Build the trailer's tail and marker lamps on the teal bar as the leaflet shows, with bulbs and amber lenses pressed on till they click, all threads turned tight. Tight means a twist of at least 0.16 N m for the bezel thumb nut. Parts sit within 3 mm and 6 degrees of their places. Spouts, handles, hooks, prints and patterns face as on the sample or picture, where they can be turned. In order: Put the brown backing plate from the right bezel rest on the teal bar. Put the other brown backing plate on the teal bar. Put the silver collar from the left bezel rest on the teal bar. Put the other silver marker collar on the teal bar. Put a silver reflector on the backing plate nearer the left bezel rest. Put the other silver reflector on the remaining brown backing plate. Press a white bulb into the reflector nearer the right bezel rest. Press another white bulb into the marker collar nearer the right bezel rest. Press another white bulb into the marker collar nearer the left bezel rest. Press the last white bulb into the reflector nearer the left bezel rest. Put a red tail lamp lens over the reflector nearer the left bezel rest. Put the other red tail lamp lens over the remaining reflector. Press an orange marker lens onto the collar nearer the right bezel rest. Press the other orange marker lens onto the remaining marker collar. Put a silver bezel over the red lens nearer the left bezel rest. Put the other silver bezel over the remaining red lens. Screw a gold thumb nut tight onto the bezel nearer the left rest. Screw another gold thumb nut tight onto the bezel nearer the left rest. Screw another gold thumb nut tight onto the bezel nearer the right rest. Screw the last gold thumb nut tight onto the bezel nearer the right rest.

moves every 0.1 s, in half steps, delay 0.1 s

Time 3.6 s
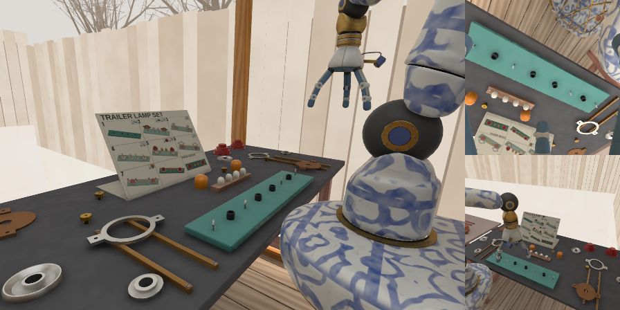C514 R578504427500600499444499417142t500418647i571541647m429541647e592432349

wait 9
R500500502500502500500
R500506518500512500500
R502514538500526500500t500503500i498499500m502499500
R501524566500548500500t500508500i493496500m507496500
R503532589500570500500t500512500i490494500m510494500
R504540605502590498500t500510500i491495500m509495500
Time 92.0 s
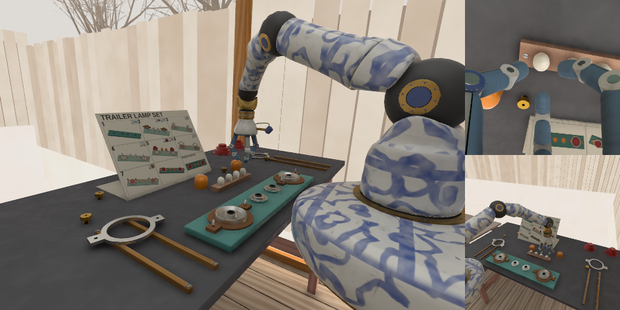C514 R515559481500600499419500441031t500477645i521512645m479512645e527465407

R500502500t500497501i501501502m498501502
R498518502i501501501
R498534504
R498546504502500500500
R498546502
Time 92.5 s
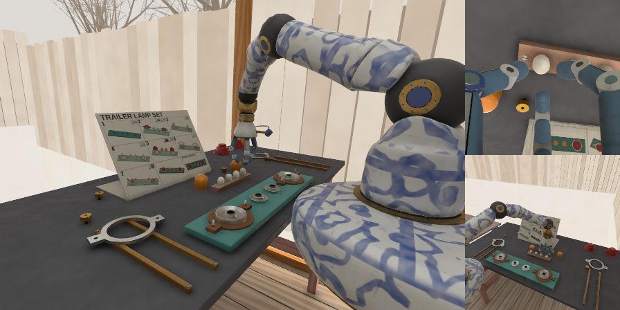C514 R515563481500600499419500441035t500474646i522513646m478513647e527468408

R500538500e492524503
R500526500
R500514500
hold
hold
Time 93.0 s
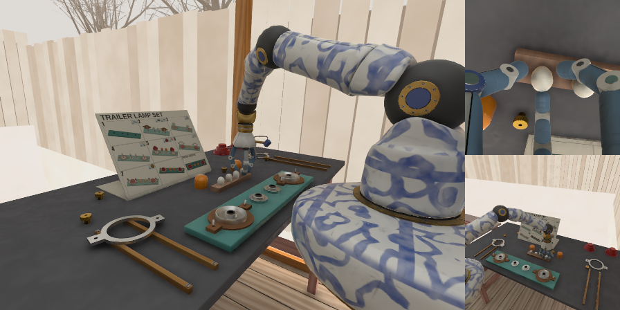C514 R515571481500600500419500441035t500474646i522513646m478513647e525472409

Rt500502500i498499500m503498500
Rt500508500i493496500m508495500
Rt500512500i490494500m510494499
Rt500502499i497498499m504498498
Rt500503498i495497497m507496497
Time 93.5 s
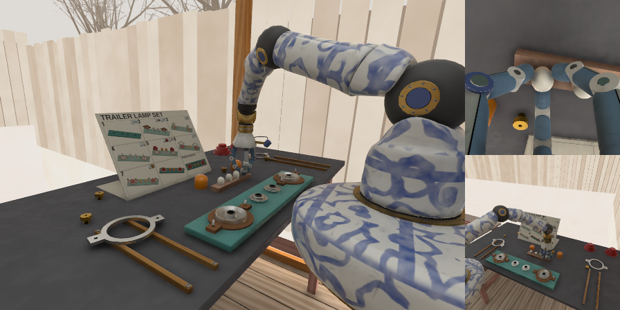C514 R515571481500600500419500441021t500482647i516509647m484509647e525472409

hold
Rt500505499i494497498
hold
Rm506496497
Rt500505498
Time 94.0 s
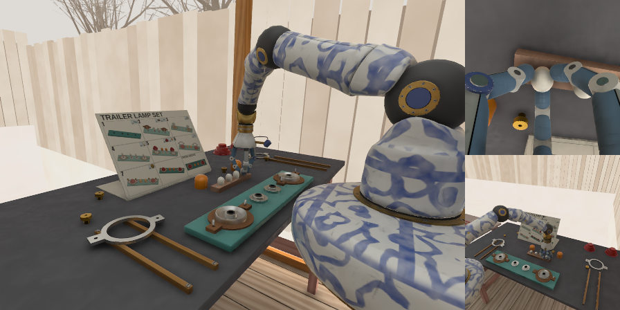C514 R515571481500600500419500441020t500482646i516509646m484509647e525472409

Rt500504498i496498498
R500496498m505497498
R500476500
R502454500
R508432499500502500500
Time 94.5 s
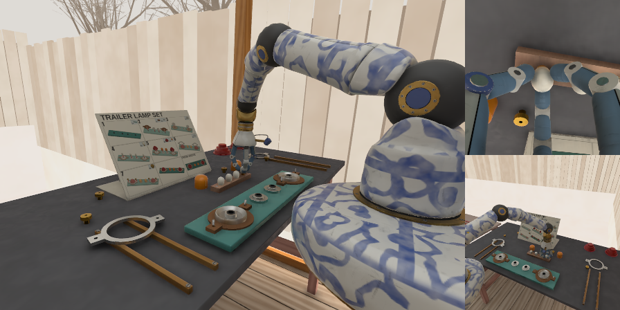C514 R515566481500600500419500441020t500482646i516509646m484509647e526469408

R519424494
R550438485500506500500
R583462474500510500500
R612482467500514498500e528444481
R626496462500516498500i495498498m505495497e532452485
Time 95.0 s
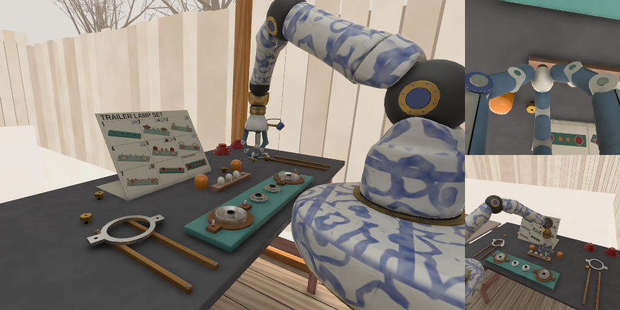C514 R531553476500600501415500447020t500482646i516509646m484509647e532454403

R626512462500516498500m506495497e537464496
R618526465500514498500t500505498i494497497m507495496e538476506
R585536474498510498500m507495497e525494513
R548536485498506500500i494497498e513506515
R519524494e503508508
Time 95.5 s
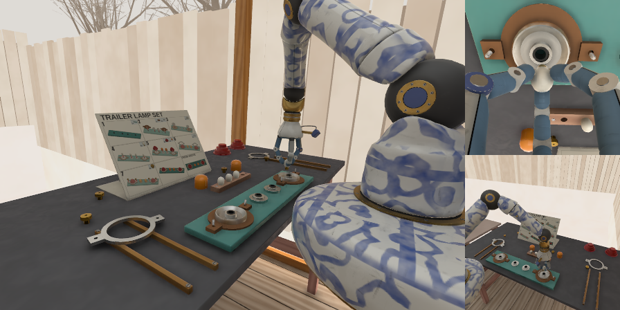C514 R556560469500600501410500456020t500482646i515509646m484508647e540449404

Re500504502
hold
hold
R500500500t500507498i493496497m509494496
Rt500510496i488494494m513492493
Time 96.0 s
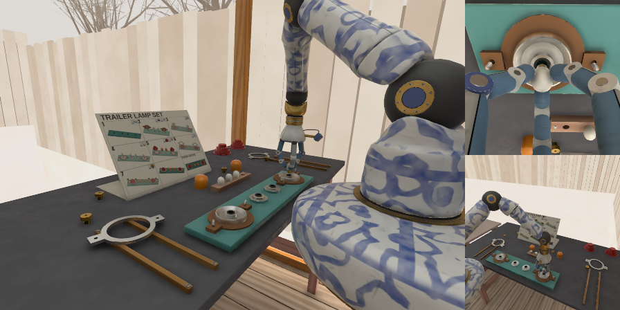C514 R556561468500600501410500456019t500482646i515509646m484508647e540450404

R500502502498500498500t500511495m514491492
R500506502i488493493
R500510500t500507497i492495496m510494495
R502512500
R500512500
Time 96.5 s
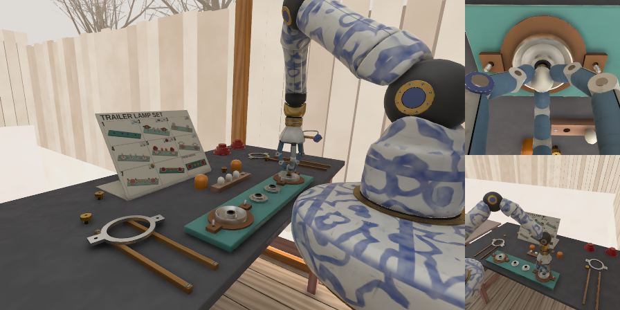C514 R557563469501600500410501456019t500482646i515509646m485508647e539451406

R500510500i492496496
R500510500
R500510500
R500510500
R500510498
